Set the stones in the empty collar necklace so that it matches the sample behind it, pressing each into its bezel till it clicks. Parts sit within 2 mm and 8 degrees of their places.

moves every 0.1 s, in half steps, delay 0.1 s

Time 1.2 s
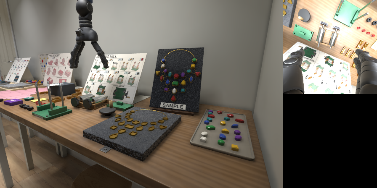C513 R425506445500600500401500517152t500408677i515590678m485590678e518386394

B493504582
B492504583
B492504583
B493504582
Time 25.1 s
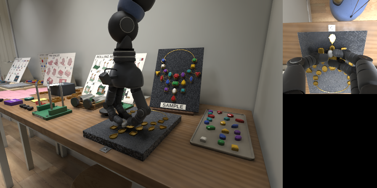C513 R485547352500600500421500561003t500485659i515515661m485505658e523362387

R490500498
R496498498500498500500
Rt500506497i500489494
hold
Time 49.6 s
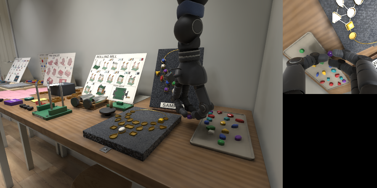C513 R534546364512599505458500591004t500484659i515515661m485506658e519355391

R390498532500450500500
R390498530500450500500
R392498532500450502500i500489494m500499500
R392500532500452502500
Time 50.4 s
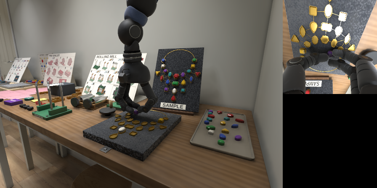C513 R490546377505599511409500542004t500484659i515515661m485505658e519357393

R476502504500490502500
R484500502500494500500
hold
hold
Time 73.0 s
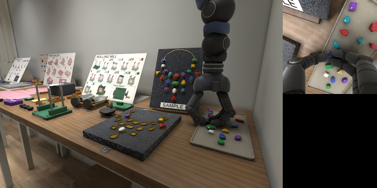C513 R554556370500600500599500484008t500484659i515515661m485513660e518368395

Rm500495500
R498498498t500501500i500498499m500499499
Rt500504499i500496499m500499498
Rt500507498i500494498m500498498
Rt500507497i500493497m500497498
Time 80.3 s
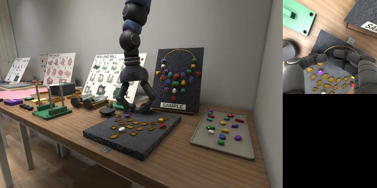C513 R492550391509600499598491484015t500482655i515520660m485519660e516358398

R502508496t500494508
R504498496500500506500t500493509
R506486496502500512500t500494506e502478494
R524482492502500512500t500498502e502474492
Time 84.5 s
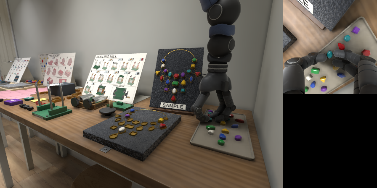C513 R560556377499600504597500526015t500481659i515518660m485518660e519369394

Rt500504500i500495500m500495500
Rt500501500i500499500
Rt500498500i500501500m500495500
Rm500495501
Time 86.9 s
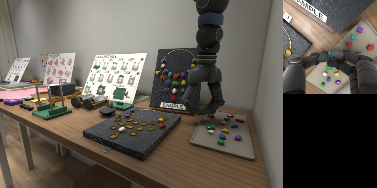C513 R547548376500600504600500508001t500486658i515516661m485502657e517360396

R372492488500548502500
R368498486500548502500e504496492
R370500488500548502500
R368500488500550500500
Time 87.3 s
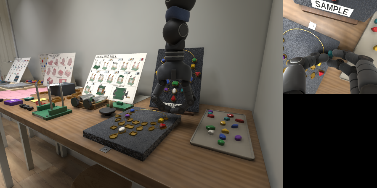C513 R520546373501600504596500473001t500486658i515516661m485502657e516353396

R372498486500548500500
R386498486500542502500
R400500489500536502500i500490495
R426500493500528500500
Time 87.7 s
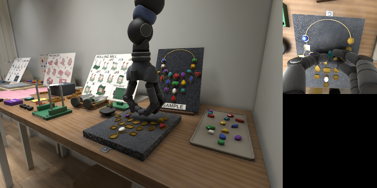C513 R495546370502600503582500443001t500486658i515516661m485502657e517355396

R450500495500520500500
R470500496500510502500
R484500496498504502500
R494498498500502500500
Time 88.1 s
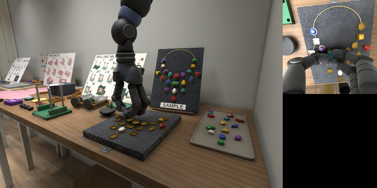C513 R485547369502600503574500433001t500486658i515516661m485502657e517359396

hold
R498498498
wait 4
R500498496
hold
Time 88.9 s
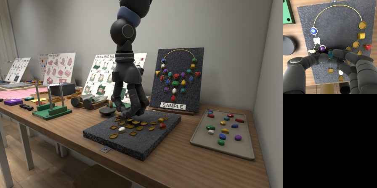C513 R485547370502600503574500432001t500486658i515516661m485502657e517359396

hold
hold
R500504496500498500500
R502508496500494500500t500505498
R500510496
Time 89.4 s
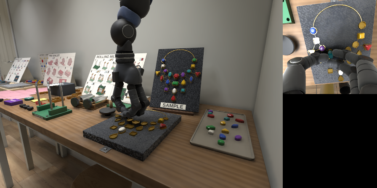C513 R485548369502600503574500433001t500486658i515516661m485502657e517360396

R500510496
R500510496
R500508498t500505498i500492496
R498504498t500502499i500497499
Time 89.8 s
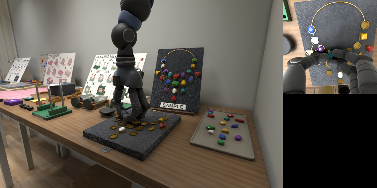C513 R485550369502600503576500434001t500486659i515516661m485502657e517362396

Rt500499500i500501500m500501500
Rt500498500i500502500m500502500
Rt500496500i500504500m500504500
Rt500495500i500505500m500505500
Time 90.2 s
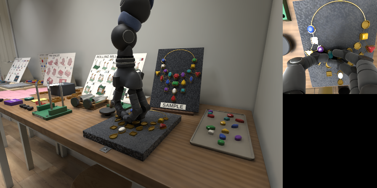C513 R485551369502600503576500434003t500485659i515516660m485503657e518363396

Rt500493500m500513501
Rt500494500i500501500m500512502
Rt500498500m500510502
Rt500501500i500498500m500505502
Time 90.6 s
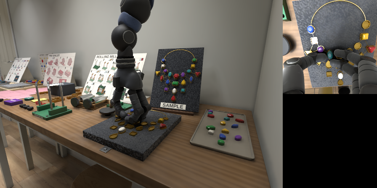C513 R485551369502600503576500434017t500478659i515521660m485513658e518363396

Rt500502500m500503501
hold
hold
R502484498494500496500
R506472496490500494500
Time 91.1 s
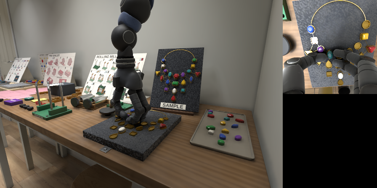C513 R485551369502600503576500434017t500479659i515519660m485519660e518363396

R518476490488500492500
R530490484488500492500
R524502488492500496500
R508508494496500498500
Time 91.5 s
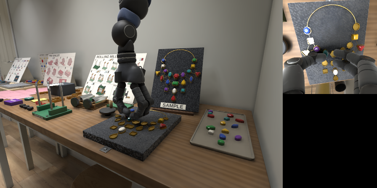C513 R489547367507600495575491435017t500479659i515519660m485519660e517359396

R500514498
R500516498
R500518496
R502518496t500498504
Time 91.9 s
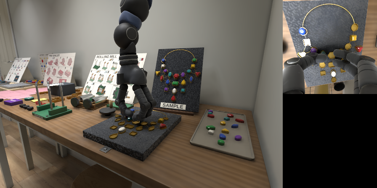C513 R490549367508600494575490435015t500481655i515519660m485519660e517360396

Rt500497506
Rt500496507
Rt500495508
Rt500494509
R504510492t500494510
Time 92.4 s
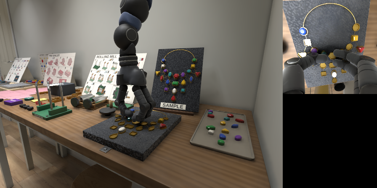C513 R490549367507600494575491435014t500482653i515519660m485519660e517361396

R506498492502500502500t500493510
R504486494506500508500t500492510
R492484500508500510500t500493508
R478486508508500508500t500497503
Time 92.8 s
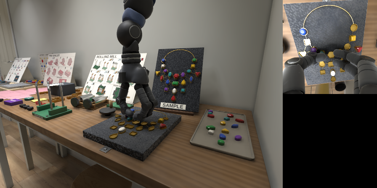C513 R491548366504600496576494435019t500478661i515519660m485519660e517358396

R472490510506500504500t500500499
R472494510t500504495
R482498506t500504495
R492498502t500503496
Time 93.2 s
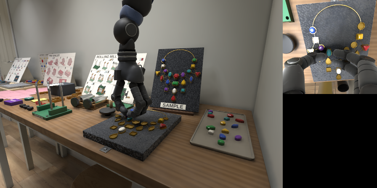C513 R486546369500600500576500435020t500476662i515519660m485519660e517357396

hold
hold
R500498498
hold
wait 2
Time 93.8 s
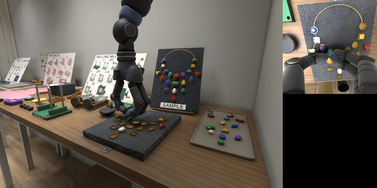C513 R485546369500600500576500435017t500479659i515519660m485519660e517357396

R518502488492500492500
R536508479486500484500
R528510484490500488500
R510512492
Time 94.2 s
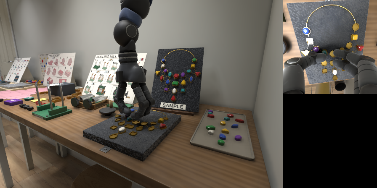C513 R490548367507600494575491435017t500479659i515519660m485519660e517358396

R500512498498500498500
R500514498
R500516498
R500516496t500497504
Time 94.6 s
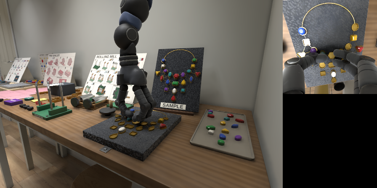C513 R490549366508600493575490435015t500482656i515519660m485519660e517360396

hold
Rt500495506
Rt500495507
Rt500494508
Rt500493509
Rt500492510
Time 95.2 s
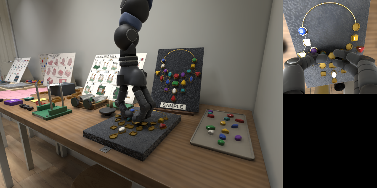C513 R490550367507600494575491435014t500483654i515519660m485519660e517361396

R502510496500500500500
R504500494504500504500t500491510
R508488494508500508500t500493506
R526486490508504508500t500495504
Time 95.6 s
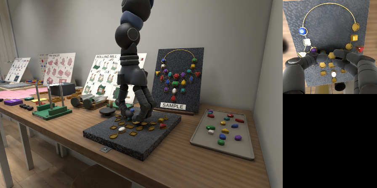C513 R490549366505600496575493435015t500481658i515519660m485519660e517360396

R548486487506508506500
R578488481504512504500t500503497
R602492477502516502500
R618496478502520500500t500503497
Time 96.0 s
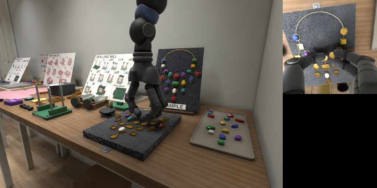C513 R501547364500600500572500430020t500477662i515519660m485519660e517356396

R626498482500520500500
R630498488500520500500e506516492
R628498494500522498500e508518490
R628496504502522498500
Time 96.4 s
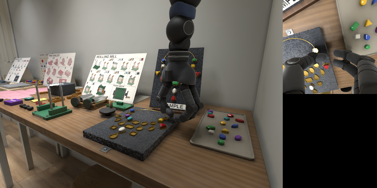C513 R527547361499600500561500421017t500479659i515519660m485519660e517357396

R626496512500520498500
R624498526500520498500
R617498542500522498500
R601498549500520498500
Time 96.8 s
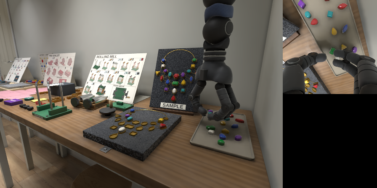C513 R551547363499600500549500413017t500479659i515519660m485519660e518361395

R577500553502516498500
R551506547502510498500
R531510536500508498500
R514510522
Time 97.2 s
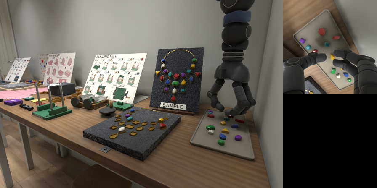C513 R572548375499600500537500407017t500479659i515519660m485519660e519365394

R506504510
R502500504
hold
hold
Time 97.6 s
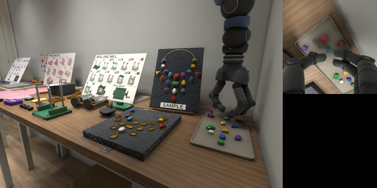C513 R574549379500600500535500406017t500479659i515519660m485519660e519367394

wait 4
R496496500
hold
hold
hold
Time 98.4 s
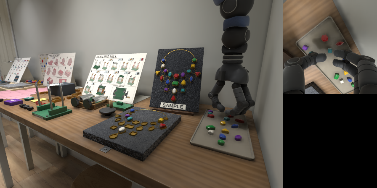C513 R574549379500600500535500406017t500479659i515519660m485519660e519367394

R498506500500502500500
R498514500
R498518500
R498518500
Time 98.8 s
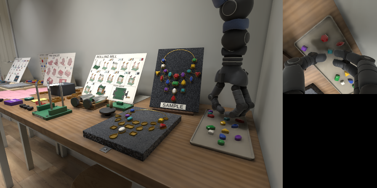C513 R574552379500600500534500406017t500479659i515519660m485519660e519369394

R498516500
R498514498
R498508498
R498504500
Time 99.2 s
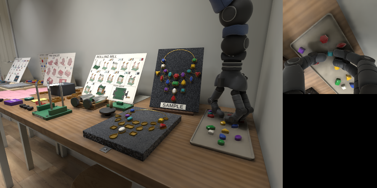C513 R574556379500600500534500406017t500479659i515519660m485519660e519372393

hold
hold
R498496498t500504500i500495500m500496500
Rt500505500m500495500
Ri500494500
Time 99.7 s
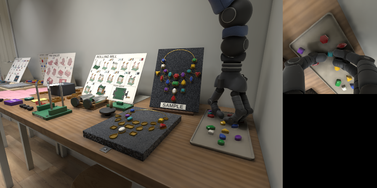C513 R574556379500600500534500406014t500481659i515517661m485518660e519373393

Rt500504500i500494500m500495500
Rt500499500i500499500m500495500
Ri500500499m500495500
Rm500495500
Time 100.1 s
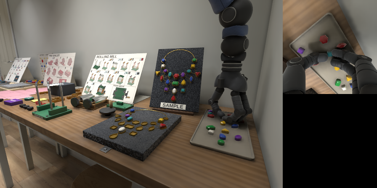C513 R574556379500600500534500406007t500483659i515514661m485512660e519373393

Rt500501499i500498499m500500499
Rt500504498i500496498m500499499
hold
hold
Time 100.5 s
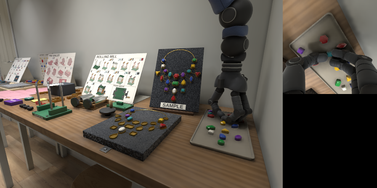C513 R574556379500600500534500406006t500483659i515513660m485509659e519373393

Rt500504498i500495498
Rt500505498m500499499
Ri500494498m500498499
Rt500506497
R498496500i500493497m500498499
R498488500
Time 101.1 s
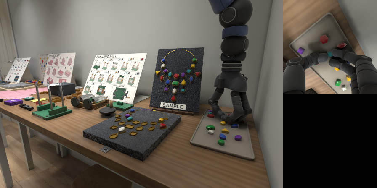C513 R574556379500600500534500406004t500484659i515514661m485508658e519373393

R496478498502504500500t500507496i500491496m500498499
R488468494502516500500
R478464490500530500500
R466466486500548500500
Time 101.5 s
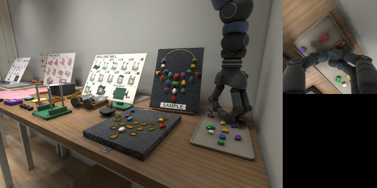C513 R573552379500600501529501404003t500485659i515514661m485506658e519369394

R456468481500564500500
R448480479500574500500
R446490479500580500500
R444500477500580502500
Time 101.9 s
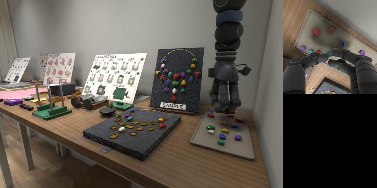C513 R565546375500600501486501401003t500485659i515514661m485506657e518361395

R446498475498578502500
R444498475498578500500e506496488
R444496477500580500500e506496488
R442498477500582500500i500490495m500499500
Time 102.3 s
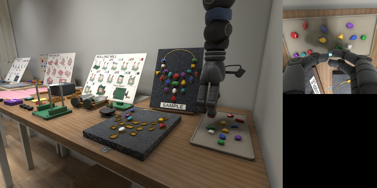C513 R554547370500600500434500425003t500485659i515514661m485506657e518358394

R444496475500582500500
R446498479500578500500
R444498477500580502500
R444498477500580502500
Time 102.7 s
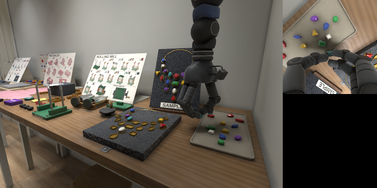C513 R542547366500600500403500475003t500485659i515514661m485505657e519356393

R444498477500580500500
R446498477498580500500
R444498477498580500500
R444496479500578500500
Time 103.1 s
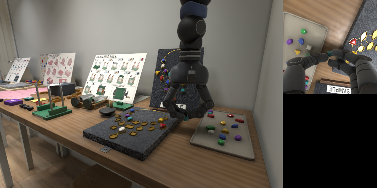C513 R531547361500600500406500534003t500485659i515514661m485505657e519355392

R444496477500580500500
R446498477500580500500
R446498477500578500500
R444498477500578500500
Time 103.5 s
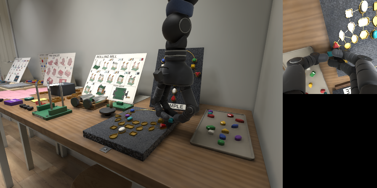C513 R519547356500600500441500581003t500485659i515514661m485505657e519356391

R444498477500580500500
R444498477500580500500
R444498477500580500500
R444498477500580500500
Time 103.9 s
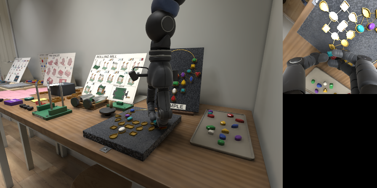C513 R508546351500600500496500600003t500485659i515514661m485505657e520358391

R446500477500578500500
R452500479500568500500t500506497i500489494
R458500483502560500500
R468500486500544500500
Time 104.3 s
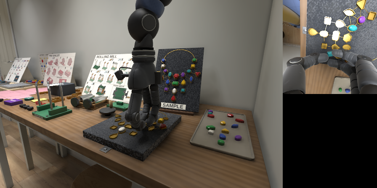C513 R497547347500600500550500587003t500485659i515514661m485505657e520362392

R478500490500532500500
R486500496500518500500
R492498496500508500500
R496498498
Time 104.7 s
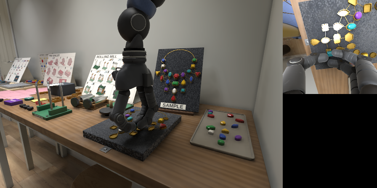C513 R492547345500600500570500571003t500484659i515514661m485505657e520365392

R498498498
R498498498500500500500
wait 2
R498504498500504500500
R498510498500506500500
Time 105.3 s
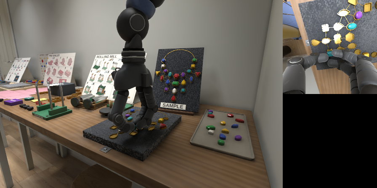C513 R492547345500600500571500570003t500484659i515514661m485505657e520365392

R498510498500506500500
R498508498
R498508498
R498508498t500505497i500492495
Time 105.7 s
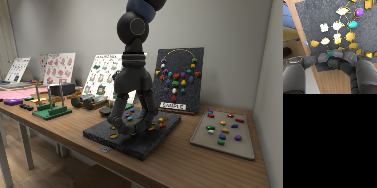C513 R492549345500600500574500568003t500484659i515514661m485505657e520367392

Rt500502499i500497499
Rt500499500i500501500m500501500
Rt500498500i500502500m500502500
Rt500496500i500504500m500504500
